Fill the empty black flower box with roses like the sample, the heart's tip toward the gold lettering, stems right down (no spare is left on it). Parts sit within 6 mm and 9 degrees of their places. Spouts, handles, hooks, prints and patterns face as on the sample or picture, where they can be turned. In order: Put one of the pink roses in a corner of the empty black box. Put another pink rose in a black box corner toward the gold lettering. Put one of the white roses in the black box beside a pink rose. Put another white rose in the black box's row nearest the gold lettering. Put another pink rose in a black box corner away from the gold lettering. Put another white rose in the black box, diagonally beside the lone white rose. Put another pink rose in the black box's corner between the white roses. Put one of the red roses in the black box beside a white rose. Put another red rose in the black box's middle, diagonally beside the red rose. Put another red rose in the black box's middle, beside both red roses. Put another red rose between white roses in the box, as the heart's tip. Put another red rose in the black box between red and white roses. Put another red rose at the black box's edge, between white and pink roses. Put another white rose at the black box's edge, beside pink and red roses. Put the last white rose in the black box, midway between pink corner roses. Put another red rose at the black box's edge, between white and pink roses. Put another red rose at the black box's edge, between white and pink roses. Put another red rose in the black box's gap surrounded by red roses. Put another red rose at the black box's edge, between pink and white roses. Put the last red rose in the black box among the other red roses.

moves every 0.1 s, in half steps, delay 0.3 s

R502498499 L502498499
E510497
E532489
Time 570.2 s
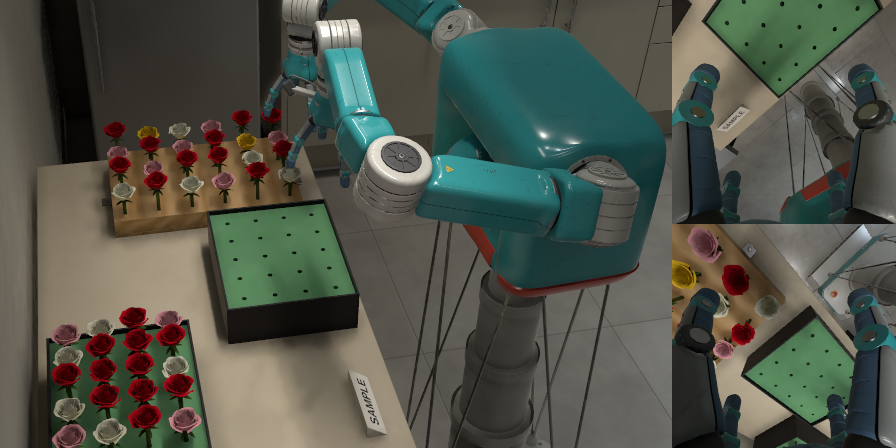C538 R488761679500600500526500403126t500427623i572500623m500572623r428500623e519715744 L501740607501600500475500597126t500573623i573500623m500427623r427500623e520703538

E555480
E565476
E553481
hold
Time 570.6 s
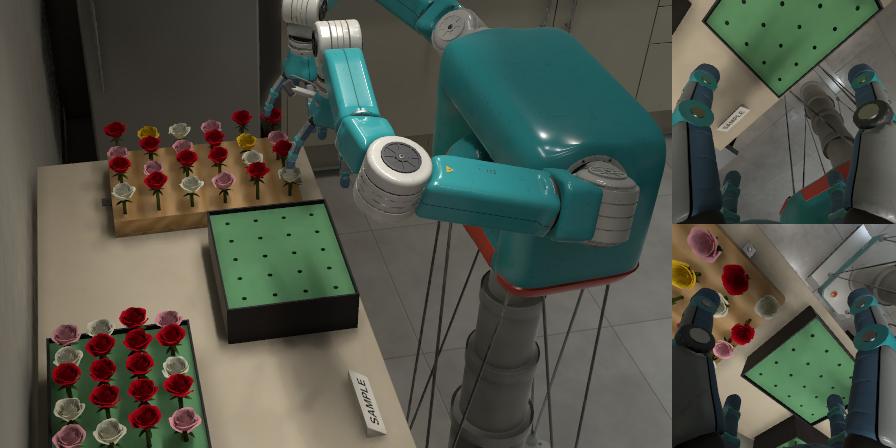C538 R488761679500600500526500403126t500427623i572500623m500572623r428500623e519715744 L501740606501600500475500597126t500573623i573500623m500427623r427500623e520704538

hold
hold
hold
hold
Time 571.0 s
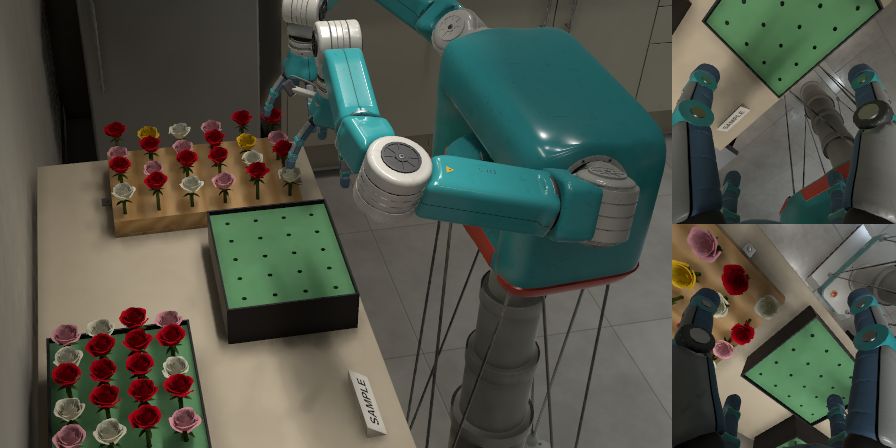C538 R488761679500600500526500403126t500427623i572500623m500572623r428500623e519715744 L501740606501600500475500597126t500573623i573500623m500427623r427500623e520704538

hold
R500496502t500501500i499500500m500499500r501500500
R494496501500504500500t500509500i491500500m500491500r509500500 L505496489
R488498499500510500500t500512500i488500500m500488500r512500500 L508498477e506488473
R480498496500514500500t500511500i489500500m500489500r511500500 L511498463e510478459
R470498497500516500500t500508499i490500499m500490499r510500499 L514496453e515472448
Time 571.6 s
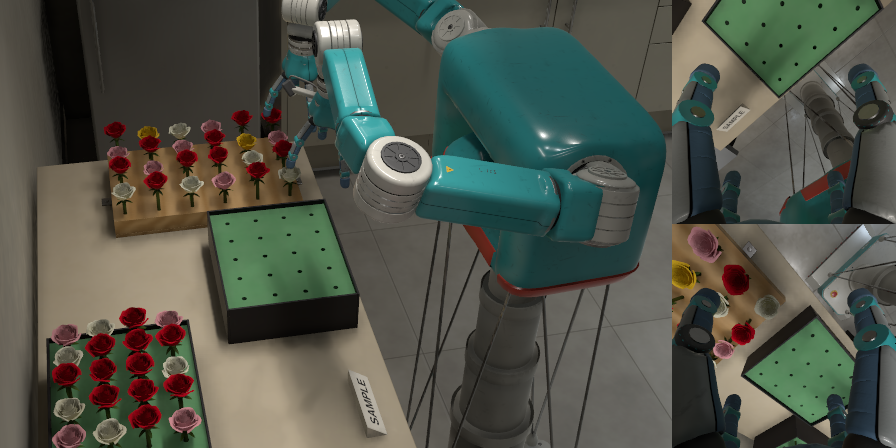C538 R487761680501600500525500403126t500428623i572500623m500572623r428500623e519715744 L502740606501600500475500597126t500573623i573500623m500427623r427500623e520704538

R464498497500520502500t500506500i490500500m500490500r510500500 L517498444e518476440
R461498496500524502500t500505500i489500500m500489500r511500500 L518498436e520488436
R457498496500526500500t500506500i488500500m500488500r512500500 L520498432
R455498496500528500500t500507500i489500500m500489500r511500500 L521498428
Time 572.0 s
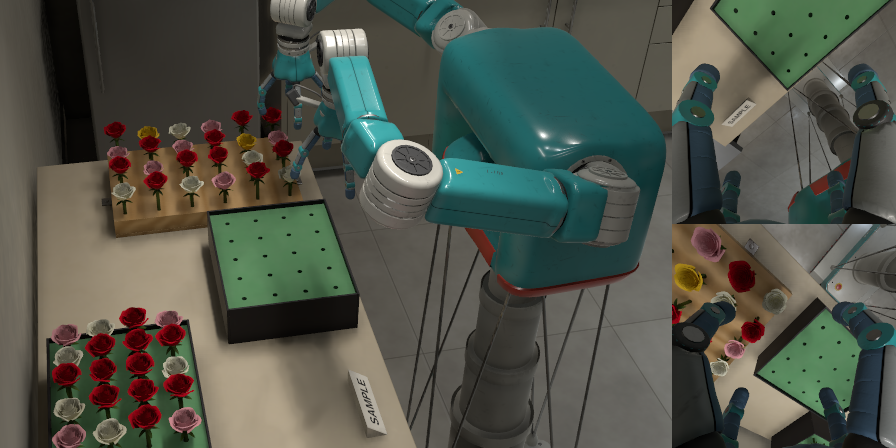C538 R482761679501600500514500401102t500442623i557500623m500557623r443500623e516717742 L504740597500600500475500597126t500573623i573500623m500427623r427500623e522700529

R455498496500528500500t500508500i489500500m500489500r511500500 L521496426
R455498496500526502500t500508500i488500500m500488500r512500500 L521496428
R457500496500526502500t500508500i495500500m500495500r505500500 L521498428
R455502496500526500500t500508500i495500500m500495500r505500500 L521498428
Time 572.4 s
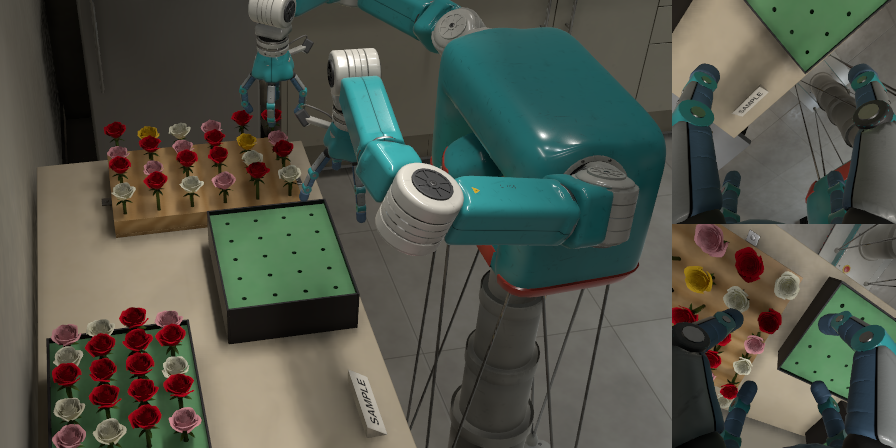C538 R472761678501600500494500400082t500449623i545500623m500545623r455500623e511720738 L508740582500600500475500597126t500573623i573500623m500427623r427500623e527699514

R455502496500526500500t500508500i499500500m500499500r501500500 L519498428
R455504496500526502500t500508499i485500497m500485497r515500497 L519498428
R455512496500528500500t500503500i497500500m500497500r503500500 L521496428
R457516496500526500500t500507499i491500498m500491498r509500498 L522498430
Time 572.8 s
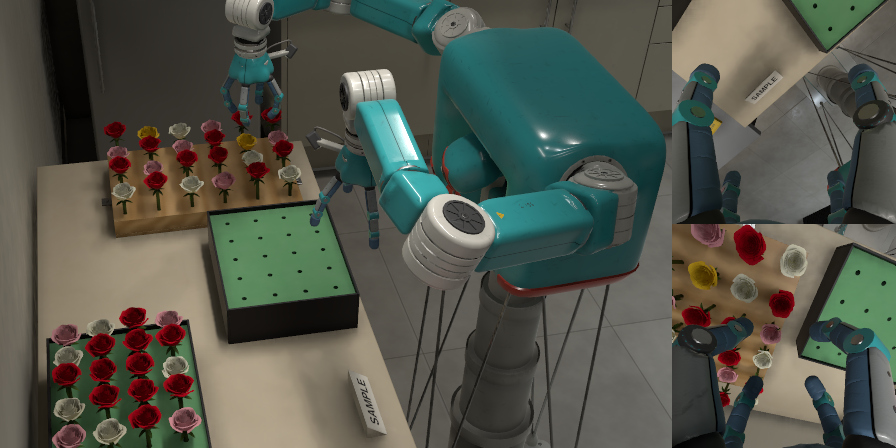C538 R461762677501600500474500403065t500459623i537500624m500537624r463500624e505722734 L512740565500600500475500597126t500573623i573500623m500427623r427500623e535700499

R463524495500522502500t500502500i504500501m500504501r496500501 L518498436
R470532497500520502500 L517498444
R476534498498516502500i505500501m500505501r495500501 L516496452
R484534500498510500500 L512496461
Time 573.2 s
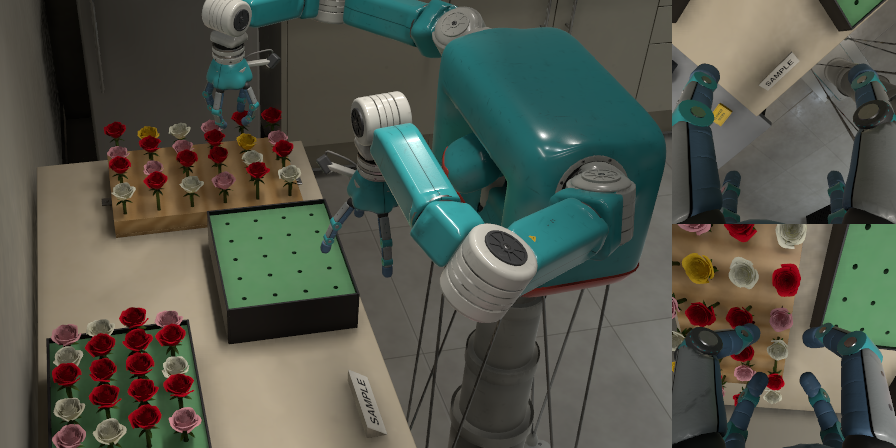C538 R451766676501600500455501411050t500466623i529500622m500529622r471500622e501725728 L516740549500600500475500597126t500573623i573500623m500427623r427500623e546702487

R492528501500506500500 L509498471
R498520500 L506498479
L505498489
hold
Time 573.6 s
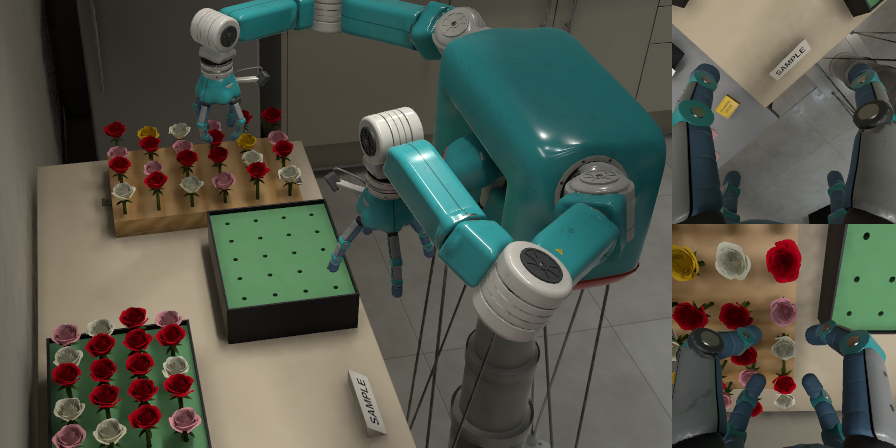C538 R446774676501600500446500416054t500466623i533500623m500533623r467500623e499729725 L518740539500600500475500597126t500573623i573500623m500427623r427500623e555703480

hold
hold
R502498500
hold
R502496500 L502494502
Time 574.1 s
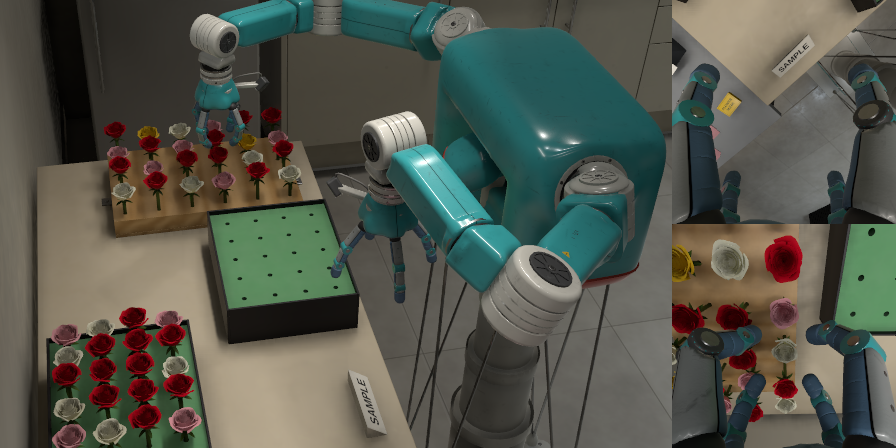C538 R446776676500600500445500416054t500466623i534500623m500534623r466500623e499730725 L519740537500600500475500597126t500573623i573500623m500427623r427500623e558703478

hold
L502496500
hold
hold
R504514502
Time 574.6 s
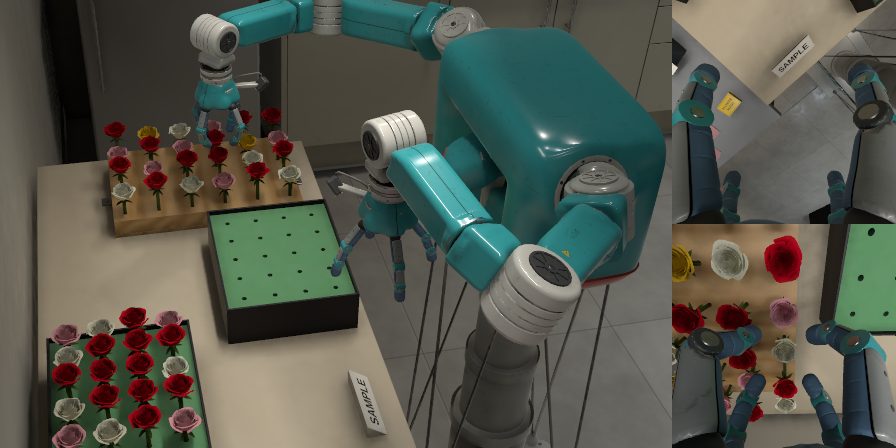C538 R446776675500600500445500416054t500466623i534500623m500534623r466500623e499730725 L519739537500600500475500597126t500573623i573500623m500427623r427500623e558703478

R506536501
R508564501
R508582503
R510586503
R508578501
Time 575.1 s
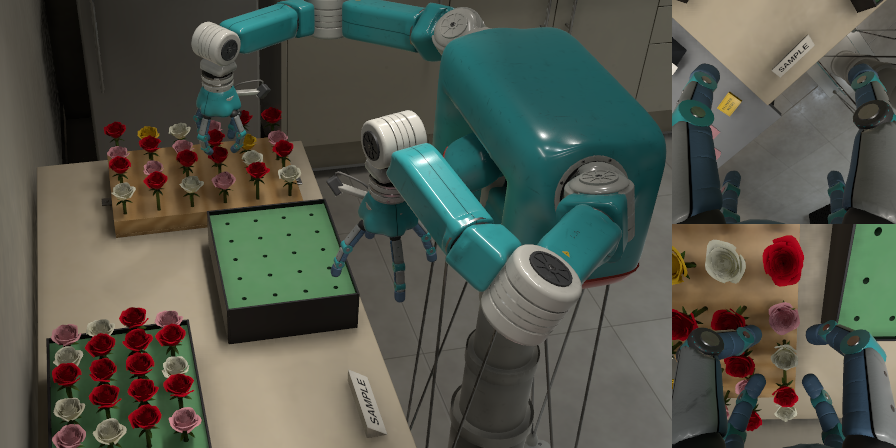C538 R447781676500600500445500416054t500466623i534500623m500534623r466500623e499732725 L519739537500600500475500597126t500573623i573500623m500427623r427500623e558703478

R506556501
R506534501
R504514502
hold
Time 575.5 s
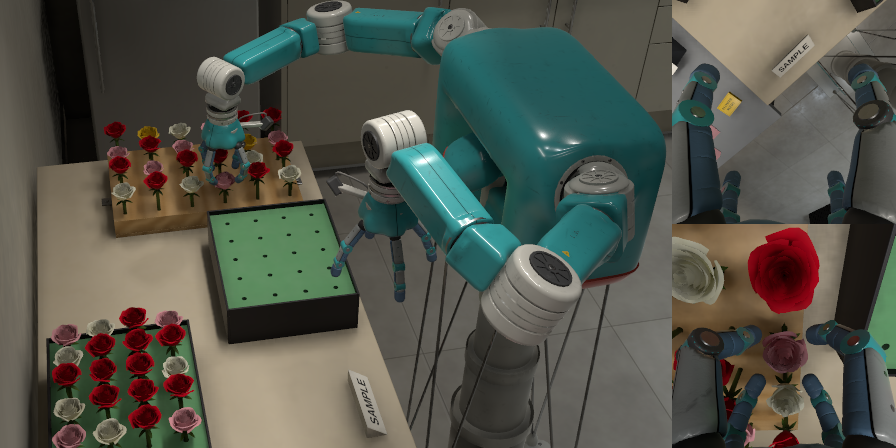C538 R448800676500600500445500416054t500466623i534500623m500534623r466500623e501740725 L519739537500600500475500597126t500573623i573500623m500427623r427500623e558703478

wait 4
R500494500
hold
hold
hold
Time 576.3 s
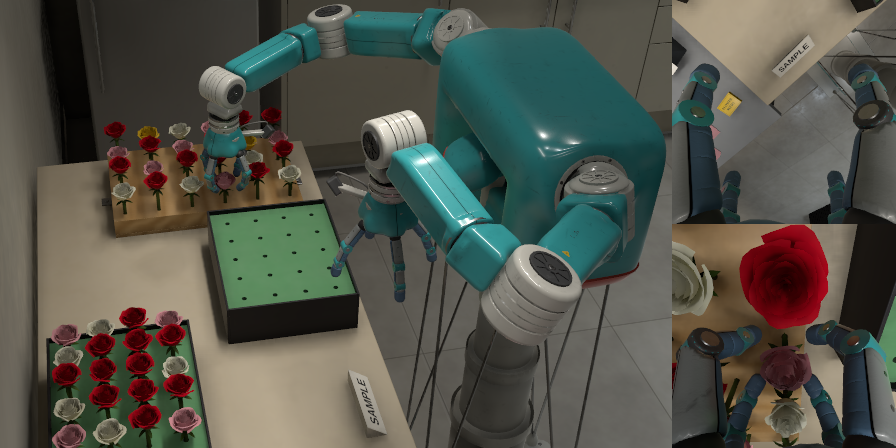C538 R449803676500600500446500416054t500466623i534500623m500534623r466500623e502743725 L519739537500600500475500597126t500573623i573500623m500427623r427500623e558703478

R502506500t500504500i495500500m500495500r505500500
R502514500
R502518500t500504500i495500500m500495500r505500500
R500516500t500504500i495500500m500495500r505500500
R502514500t500504500i495500500m500495500r505500500
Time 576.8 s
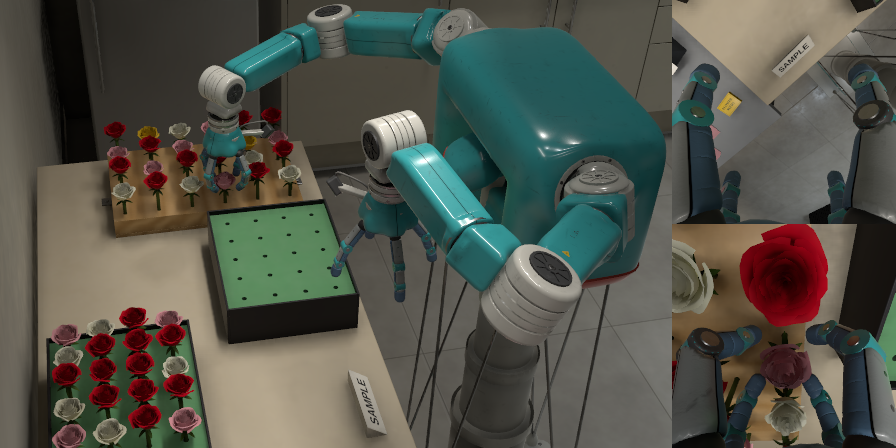C538 R449803676500600500446500416053t500467623i533500623m500533623r467500623e502743725 L519739537500600500475500597126t500573623i573500623m500427623r427500623e558703478

R502512500t500504500i495500500m500495500r505500500
R502510500t500504500i495500500m500495500r505500500
R502506500t500504500i495500500m500495500r505500500
R502506500t500504500i495500500m500495500r505500500
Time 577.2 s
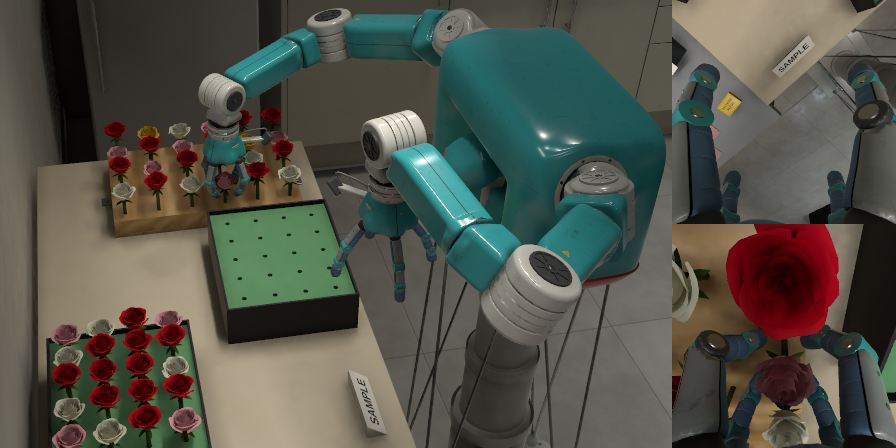C538 R449807676500600500446500416041t500472623i527500623m500527623r473500623e502745724 L519739537500600500475500597126t500573623i573500623m500427623r427500623e558703478

R500504500t500504500i495500500m500495500r505500500
R500502502t500504501i495500500m500495500r505500500
R502502502t500504501i495500500m500495500r505500500
R502502500t500505500i494500500m500494500r506500500
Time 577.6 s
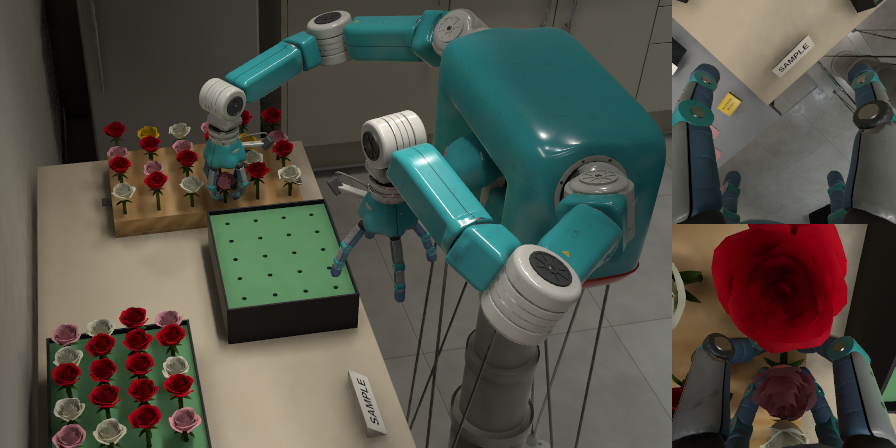C538 R449810676500600500446500416031t500477623i522500623m500522623r478500623e502746724 L519739537500600500475500597126t500573623i573500623m500427623r427500623e558703478

R502500500t500506500i494500500m500494500r506500500
Rt500506500i494500500m500494500r506500500
R500498500t500505500i494500500m500494500r506500500
R500498500t500506500i494500500m500494500r506500500
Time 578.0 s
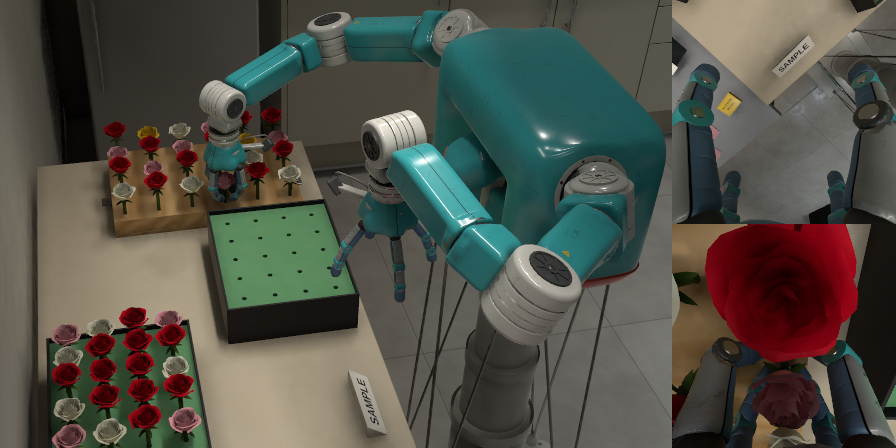C538 R449811676500600500446500416021t500482624i516500623m500516623r484500624e502746724 L519739537500600500475500597126t500573623i573500623m500427623r427500623e558703478

R502498500t500506499i494500499m500494499r506500499
Rt500506499i494500499m500498499r502500499
R502496502t500506500i498500499
R502484502t500504497i492500495m500491495r509500495e498486504
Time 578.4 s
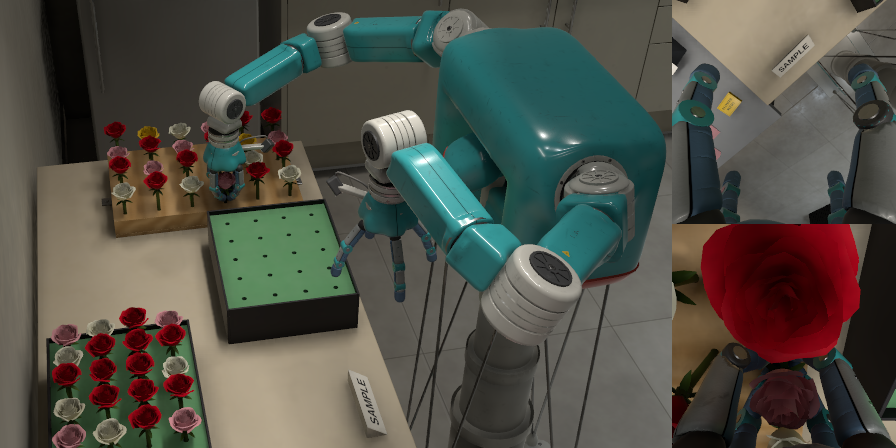C538 R449811676500600500446500416008t500488624i510500624m500510624r490500624e502747724 L519739537500600500475500597126t500573623i573500623m500427623r427500623e558703478

R502466500t500507495i487500492m500484491r516500492
R503440492t500507494i486500491m500482490r517500491
R506424481t500507496
R510422457i487501492r515501491
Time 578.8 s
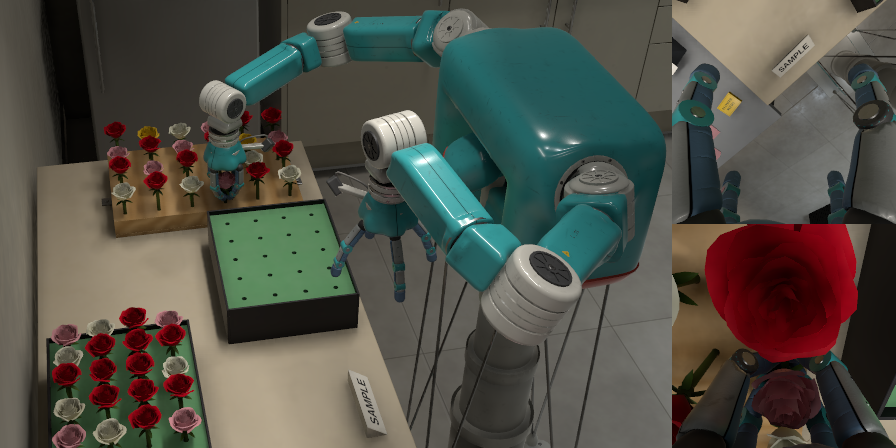C538 R449810676500600500446500416004t500493624i508500624m500510624r491500624e502745724 L519739537500600500475500597126t500573623i573500623m500427623r427500623e558703478

R514434430i487501493r515501491
R516448414i487501493r515501491
R517456408
R519464406
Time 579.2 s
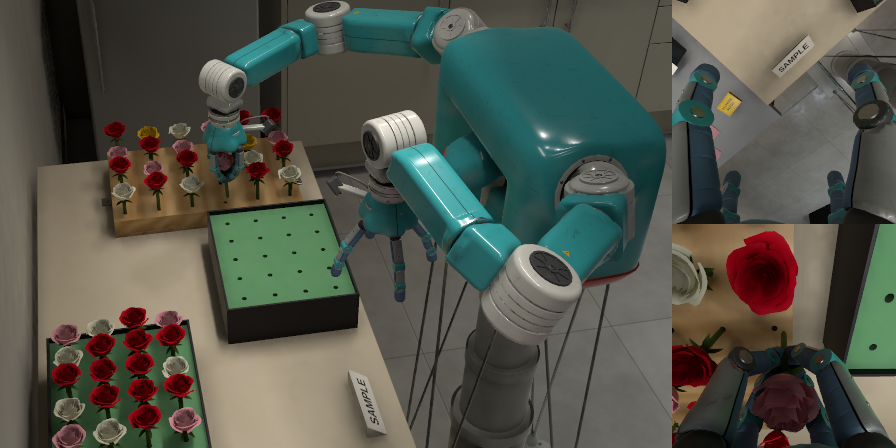C538 R450796671500600500445500416002t500493622i507500623m500509624r492500624e500740724 L519739537500600500475500597126t500573623i573500623m500427623r427500623e558703478

R519468404
R519472402t500506496i487501492r515501491
R519474402i488501492r515501491
R519476402i488502492r515502491
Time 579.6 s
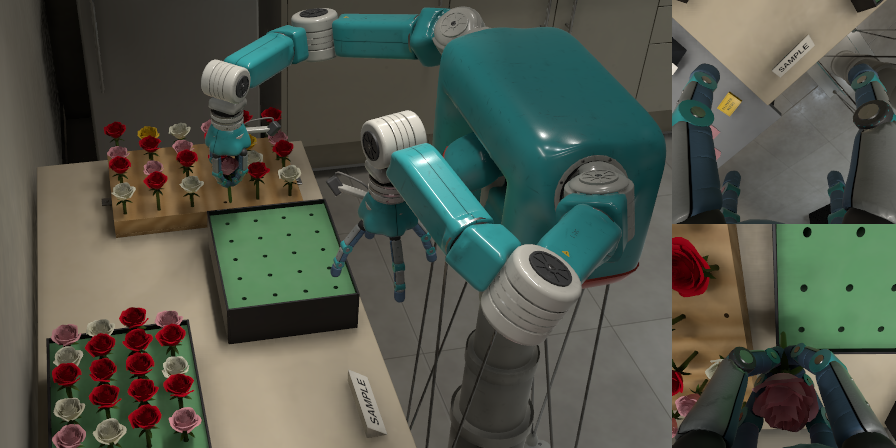C538 R453786651500600500445500416002t500493622i506500623m500509624r492500624e492739712 L519739537500600500475500597126t500573623i573500623m500427623r427500623e558703478

R519478402i488502493m499484491r515502491
R521482402t500506497i488502493m499484491r515502491
R519484402i488502493r515502491
R519490402i488502493m499483490r515502491
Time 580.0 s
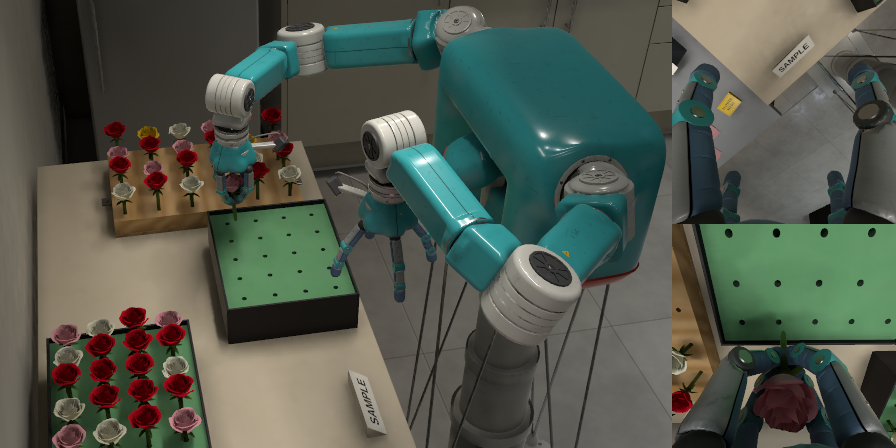C538 R457781629500600500445500416002t500493622i506500623m500509624r492500624e486738694 L519739537500600500475500597126t500573623i573500623m500427623r427500623e558703478

R519498404i488502493m499483490r515502491
R516510418i488502493m499483490r515502491e507492425
R512520439i488502493m499483490r515502491
R507524467i488502493m499483490r515502491
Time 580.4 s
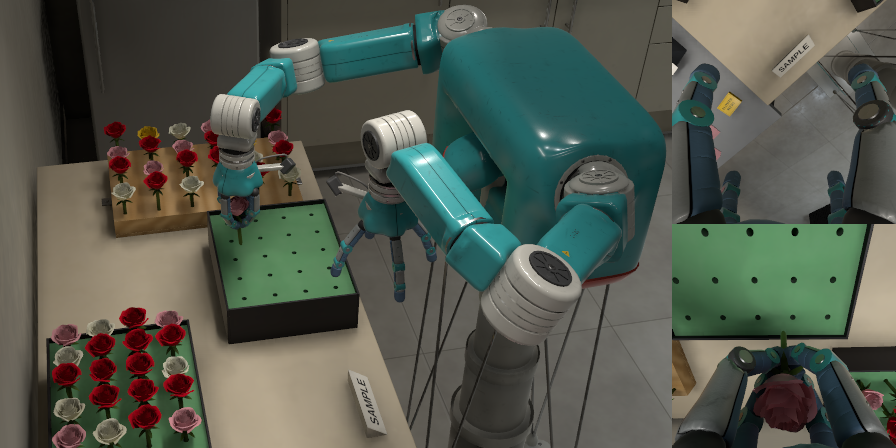C538 R461778607500600500445500416002t500493622i506500623m500509624r492500624e485736674 L519739537500600500475500597126t500573623i573500623m500427623r427500623e558703478

R505524489i488502493m499483490r515502491
R502512500i488502494m499483490r515502491
R502502500i488502494m499483490r516502491
Ri488503494m499483490r516503491
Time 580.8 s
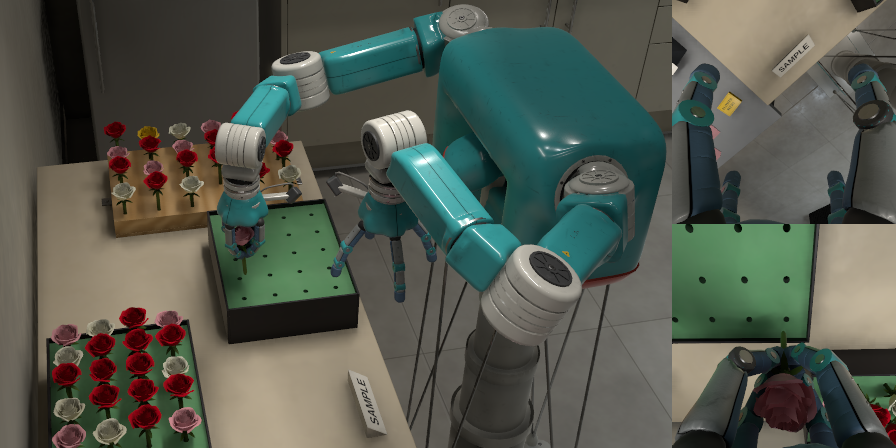C538 R463782593500600500445500416002t500493622i506500623m500509624r492500624e486736661 L519739537500600500475500597126t500573623i573500623m500427623r427500623e558703478

Ri488503493m499483490r516503491
R502498502i488503493m499483490r516503491
R500508500i488503493m499483490r516503491
R498518498t500505497i488503493m499483490r516503491
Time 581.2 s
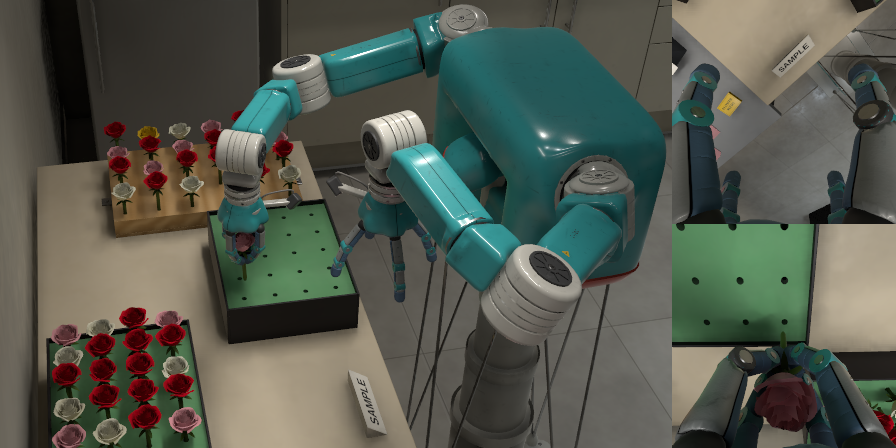C538 R463784593500600500445500416002t500493622i507500623m500508624r492500624e487737661 L519739537500600500475500597126t500573623i573500623m500427623r427500623e558703478

R498524496i488503493m499482490r516503491
R498528496i488503493m499482489r516503490
R500528500i488503493m499482489r516503490
R502524502i488503493m499483489r516503490
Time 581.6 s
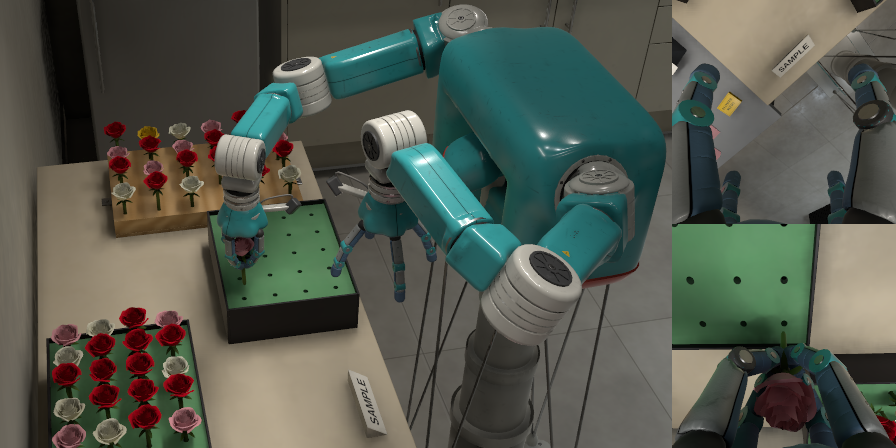C538 R463788592500600500445500416002t500493622i506500623m500508624r492500624e487738661 L519739537500600500475500597126t500573623i573500623m500427623r427500623e558703478

R502518500i488503493m499483489r516503490
R502514500i488503493m499482489r516503490
R502514500i488503493m499483490r516503491
R502518502i488503493m499483490r516503491
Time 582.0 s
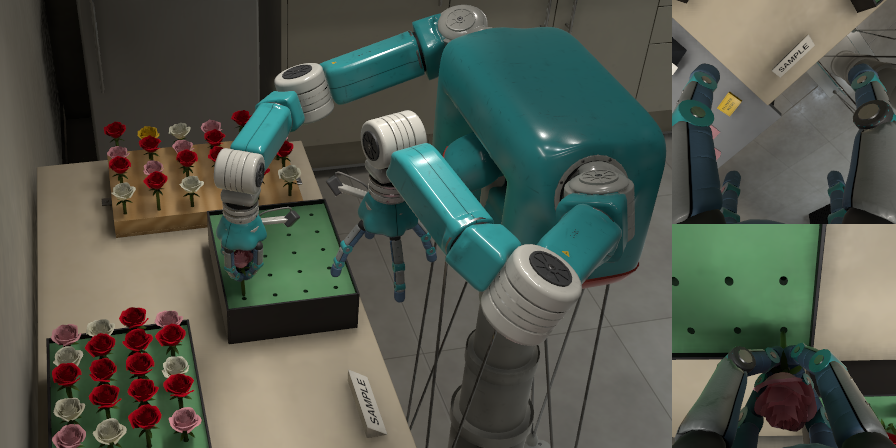C538 R462794592500600500445500416002t500493622i506500623m500508624r492500624e488742660 L519739537500600500475500597126t500573623i573500623m500427623r427500623e558703478

R504524504t500506497i487503493m499482489r516503490
R504530504t500507496i486503491m499481487r518503488
R504534502t500508495i484503490m499479486r520503487
R506534503t500509495i483503489m499479487r520503487
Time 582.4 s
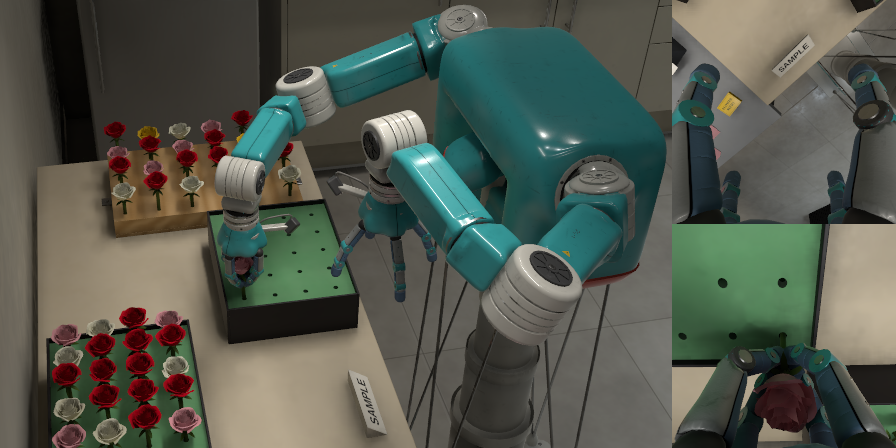C538 R463798592500600500446500416002t500493622i506500623m500508624r492500624e489743660 L519739537500600500475500597126t500573623i573500623m500427623r427500623e558703478

R506530503i484503490m499480487r520503487
R504524502i484503490m499479487r520503487
R502516502i484504489m498479486r520503487
Ri484504489m498479486r520503487
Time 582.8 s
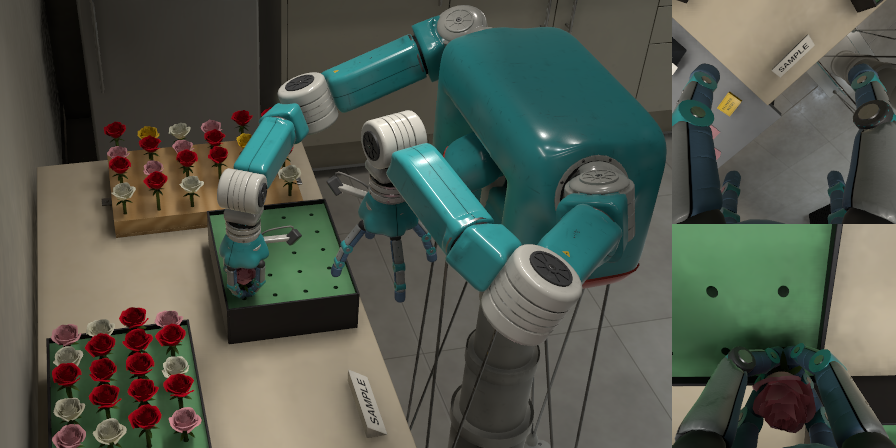C538 R463804592500600500446500416001t500493622i506500623m500508623r492500623e490747660 L519739537500600500475500597126t500573623i573500623m500427623r427500623e558703478

Ri484504490m498479487r520504487
Ri484504490m498479486r520504487
Rt500506496i488503493m499484490r515502491
R502504502t500502499i496501498m500494497r505501497
R502502502t500499500i501500500m500501500r499500500
R502498502t500498500i502500500m500502500r498500500
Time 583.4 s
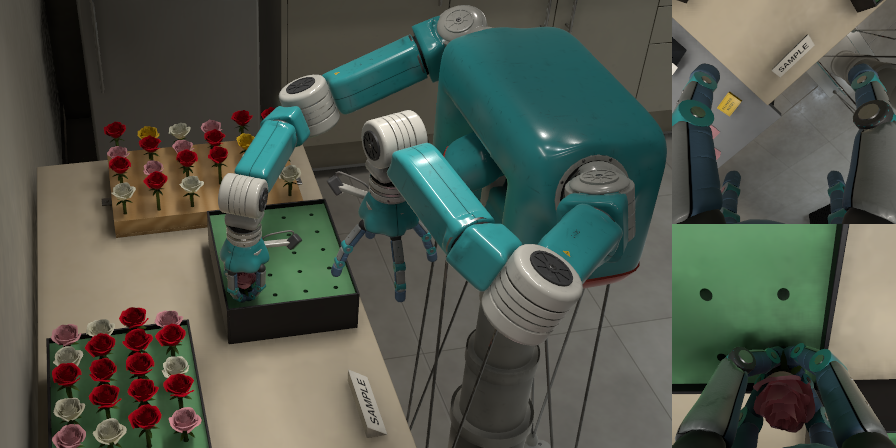C538 R463806592499600500446499416002t500493622i506500623m500508623r492500623e490748660 L519739537500600500475500597126t500573623i573500623m500427623r427500623e558703478

R502494502t500497500i503500500m500503500r497500500
R502490502t500496500i504500500m500504500r496500500
R502486500t500488501i513500500m500513500r488500500
R502486500t500480501i520500500m500519500r481500500
R502486500t500479500i522500500m500520500r480500500
R502484500r485500500
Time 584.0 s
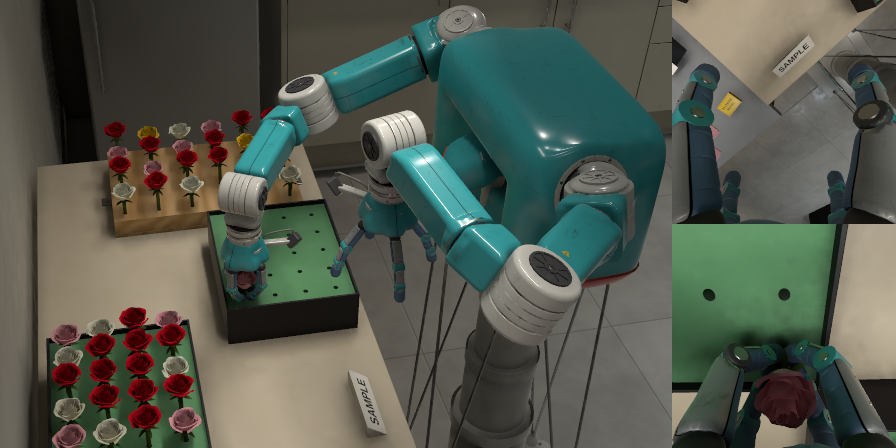C538 R464805593500600500446500416010t500489622i510500623m500512623r488500623e490748660 L519739537500600500475500597126t500573623i573500623m500427623r427500623e558703478

R502482500t500493500
R500482502
R500482502
R502482502
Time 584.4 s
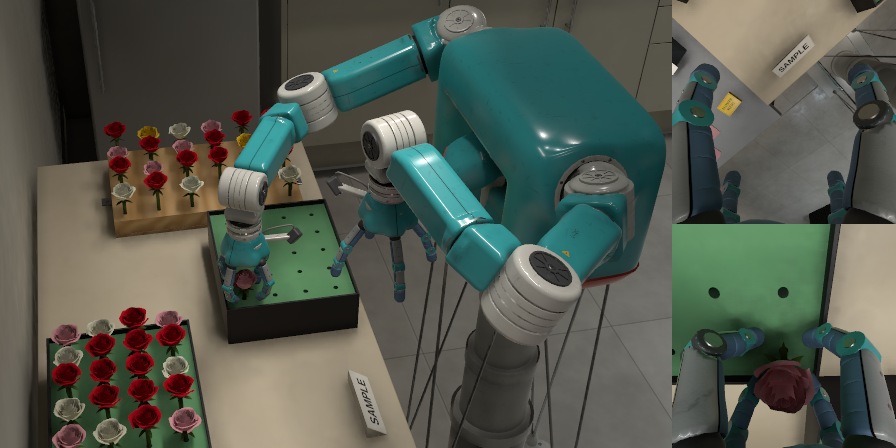C538 R464802592500600500446500416050t500468623i531500623m500531623r469500623e490747660 L519739537500600500475500597126t500573623i573500623m500427623r427500623e558703478

R502480500
R502474500
R502466500
R502452504
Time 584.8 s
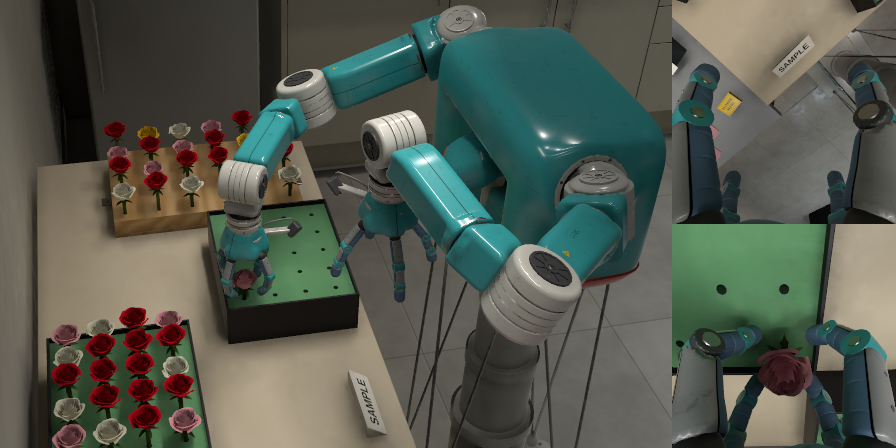C538 R464799593500600500445500416054t500466623i533500623m500533623r466500623e489745661 L519739537500600500475500597126t500573623i573500623m500427623r427500623e558703478

R503442512e487470513
R506448540
R507458572
R509472596
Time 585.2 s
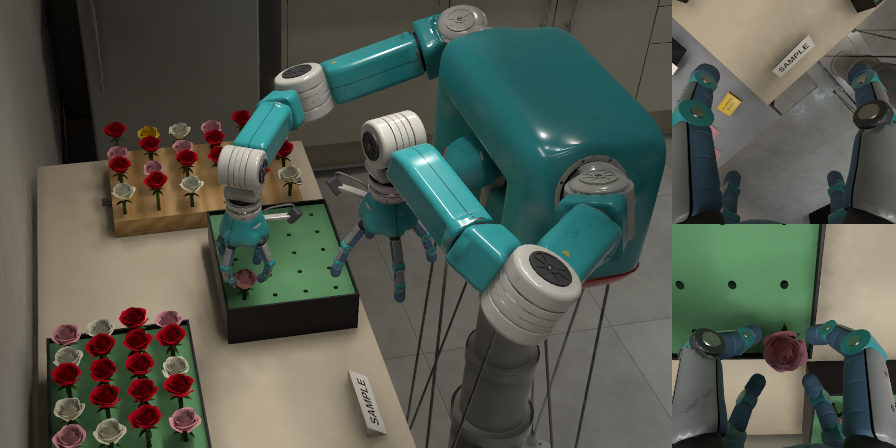C538 R464790593500600500446500416054t500466623i534500623m500534623r466500623e488742661 L519740537500600500475500597126t500573623i573500623m500427623r427500623e558703478

R512482603
R512488603
R510490606
R510492606
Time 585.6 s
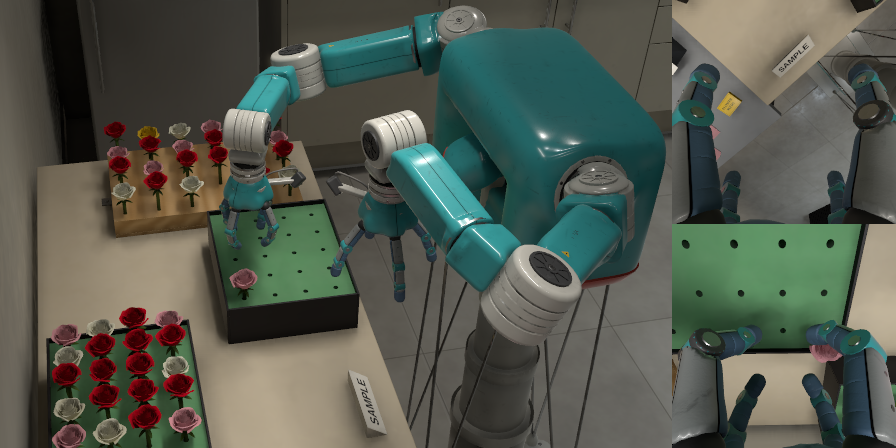C538 R465783610500600500445499416054t500466623i534500623m500534623r466500623e485739676 L519739537500600500475500597126t500573623i573500623m500427623r427500623e558703478

R510494606
R512496605
R510496606
R510498606e545478592
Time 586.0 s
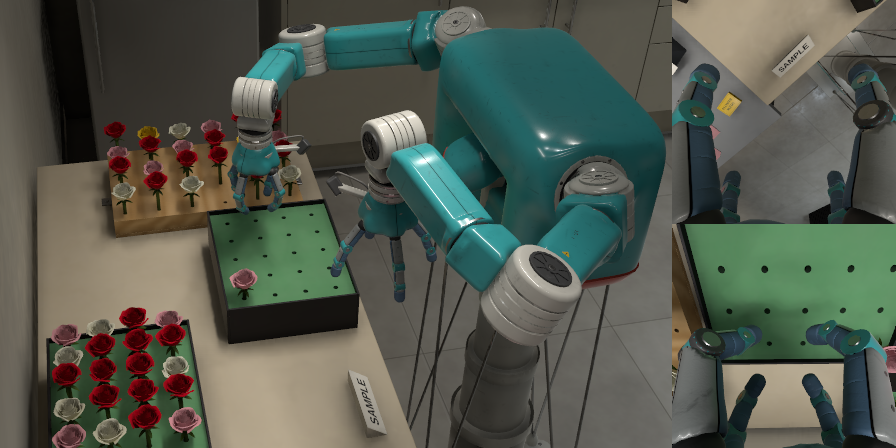C538 R467781633500600500445499416054t500466623i534500623m500534623r466500623e488740698 L519739537500600500475500597126t500573623i573500623m500427623r427500623e558703478

R510498606
R512498603
R512500605
R510502606
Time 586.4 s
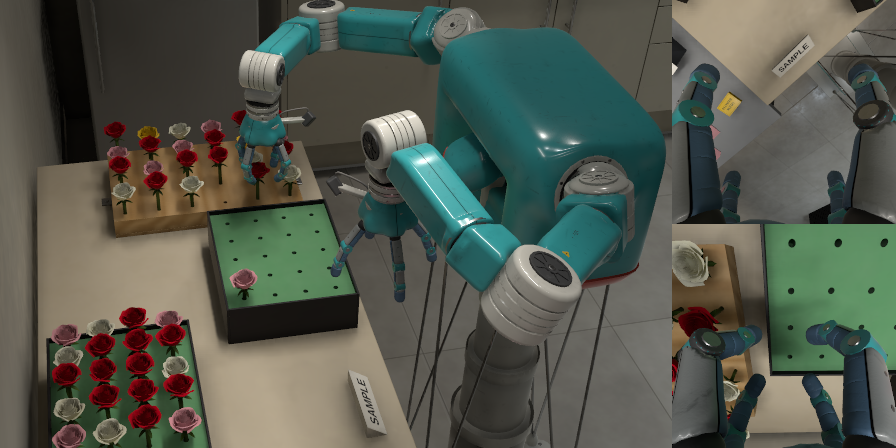C538 R469781656500600500445500416054t500466623i534500623m500534623r466500623e497737720 L519739537500600500475500597126t500573623i573500623m500427623r427500623e558703478

R510504604
R510506606
R510510606
R510514604
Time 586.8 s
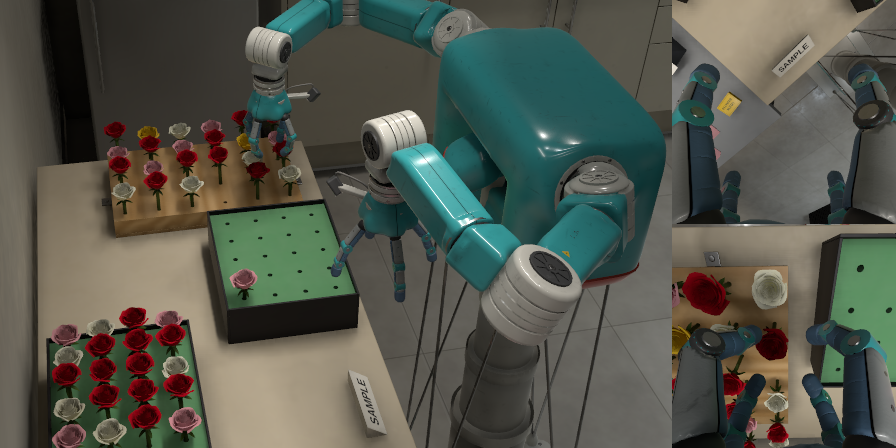C538 R471782680500600500445500416054t500466623i534500623m500534623r466500623e510730738 L519739537500600500475500597126t500573623i573500623m500427623r427500623e558703478

R508520602
R509532592
R507546578
R504558548
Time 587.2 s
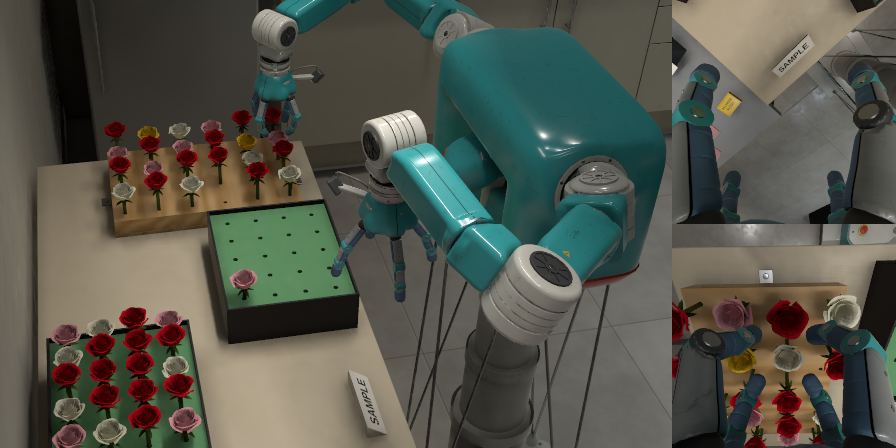C538 R473785703500600499445500416054t500466623i534500623m500534623r466500623e526720749 L519739537500600500475500597126t500573623i573500623m500427623r427500623e558703478

R502564518
R500552502
R500534500
R502514498502500502500
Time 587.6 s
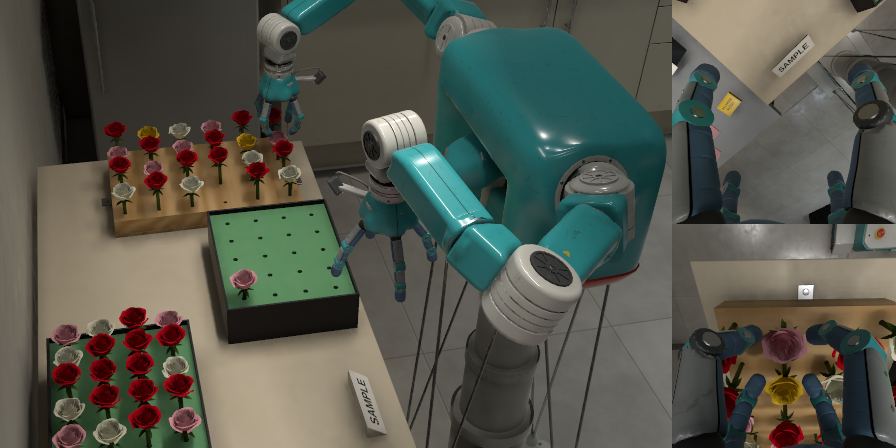C538 R474796717500600499446500416054t500466623i534500623m500534623r466500623e533716752 L519739537500600500475500597126t500573623i573500623m500427623r427500623e558703478

hold
hold
hold
R502506500t500505500i495500500m500494500r505500500
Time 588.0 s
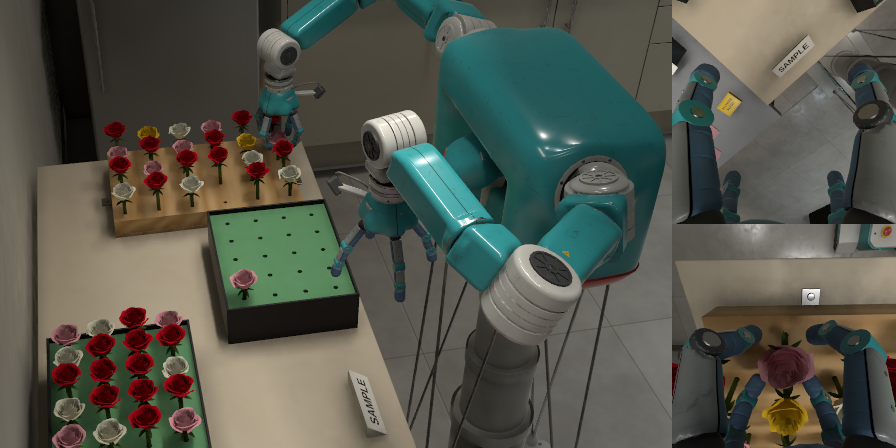C538 R474803717500600500446500416054t500466623i534500623m500534623r466500623e531721751 L519739537500600500475500597126t500573623i573500623m500427623r427500623e558703478

R502514500
R502516500t500506500r505500500
R502514500t500506500i495500500m500494500r505500500
R502514500t500506500i495500500m500494500r505500500
R502512500t500506500m500494500r505500500
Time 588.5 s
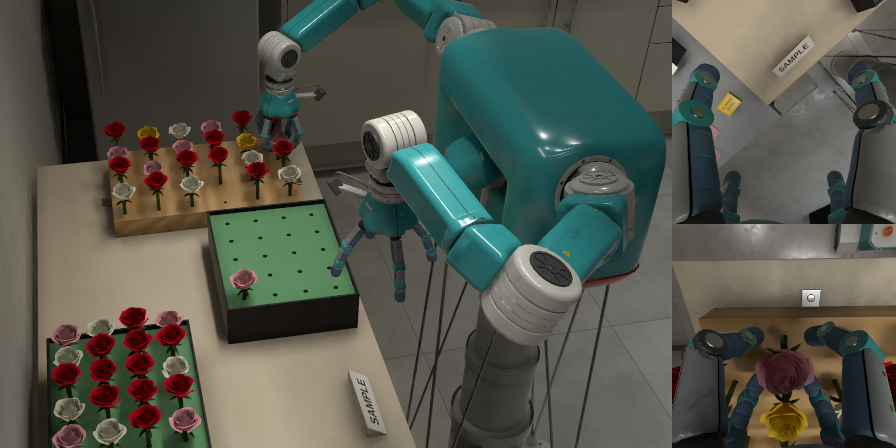C538 R475805716500600500446500416047t500470623i531500623m500530624r469500623e531722751 L519739537500600500475500597126t500573623i573500623m500427623r427500623e558703478

R500508500t500506500i495500500m500494500r505500500
R500506500t500505500i495500500m500494500r505500500
R500506500t500505500i495500500m500494500r505500500
R502504500t500506500i495500500m500494500r506500500
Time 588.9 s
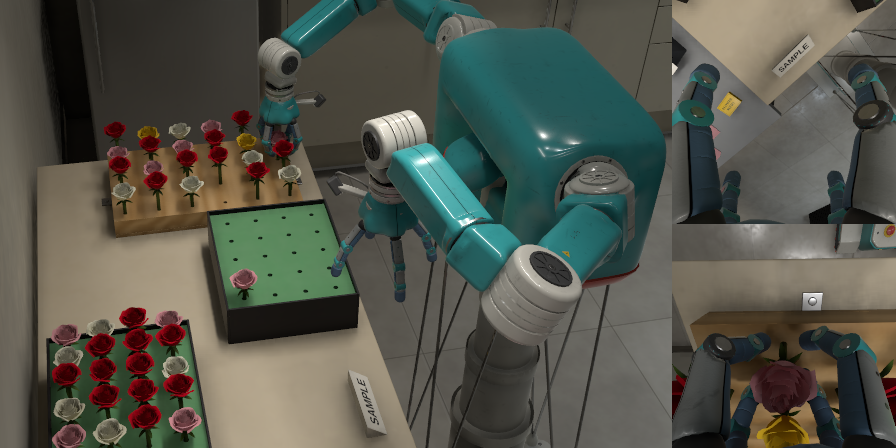C538 R475808716500600500446500416034t500477623i526500623m500524624r474500623e531725751 L519739537500600500475500597126t500573623i573500623m500427623r427500623e558703478

R502504500t500505500i495500500m500494500r506500500
R502502500t500506500i495500500m500494500r506500500
R502502500t500506500i495500500m500493499r506500500
Rt500506500i495500500m500493499r506500500
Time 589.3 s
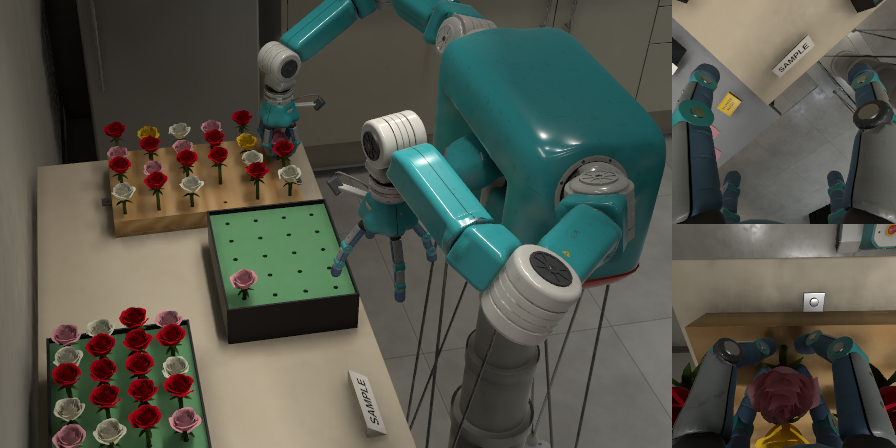C538 R475810716500600500446500416021t500483623i521500623m500518624r480500623e530726751 L519739537500600500475500597126t500573623i573500623m500427623r427500623e558703478

Rt500506500i495500500m500494500r506500500
R500498502t500506500i495500500m500495500r506500500
R500500502t500501500i495500500m500499500r506500500
Rt500500499i494500500r502500499
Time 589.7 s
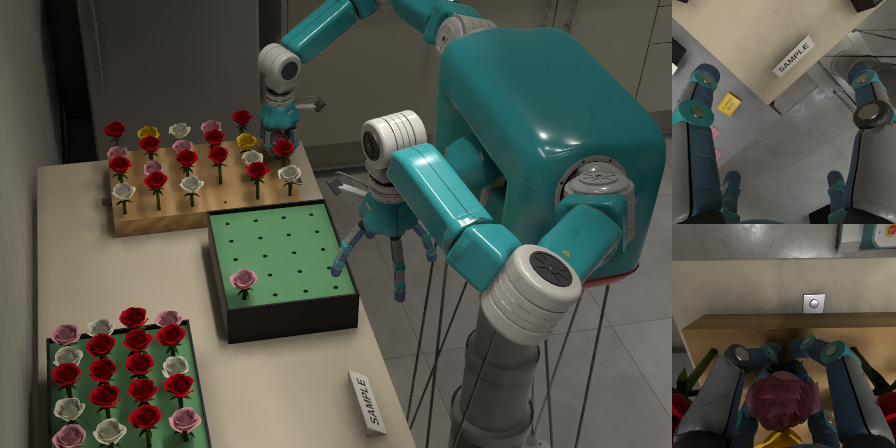C538 R475811716500600500446500416007t500490624i515500623m500511623r486500624e530727751 L519739537500600500475500597126t500573623i573500623m500427623r427500623e558703478

R502500500i494500500
R502496500i494500500
R502482500t500503498i498500498m500496498r504500498
R502464500t500507497i492500495m500489495r511500495
